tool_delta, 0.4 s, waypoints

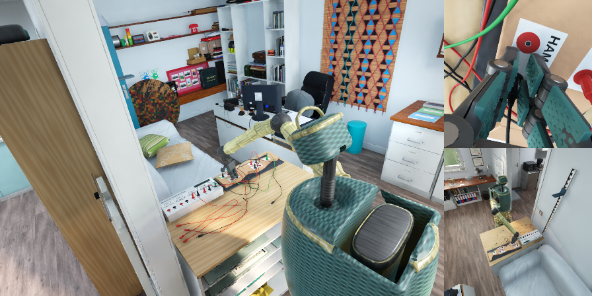R -54 1068 1514, 22 97 12, -53 1 85, 11. Base. Camera 1954, -6 48 88, 99 13 0

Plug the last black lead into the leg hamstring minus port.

R499500498500499500513 B500500500
